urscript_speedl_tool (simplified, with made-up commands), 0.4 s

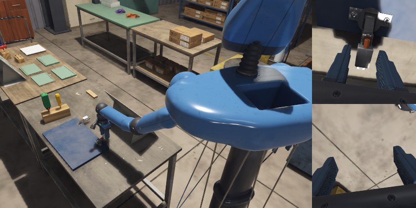R 881 1127 1092, 0 100 0, -97 0 -26, 94. L -296 1111 1160, 0 100 0, -69 0 73, 44. Base. Camera 1166, 3 59 81, 100 -4 0

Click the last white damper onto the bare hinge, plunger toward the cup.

right: speedl(in_tool([0.000, 0.000, 0.000, 0.00, 0.00, 0.00]), a=5)
right: rq_move(0)
left: speedl(in_tool([-0.004, 0.000, 0.002, 0.00, 0.00, 0.00]), a=5)
left: rq_move(137)
set_base([0.000, 0.000, 0.000])
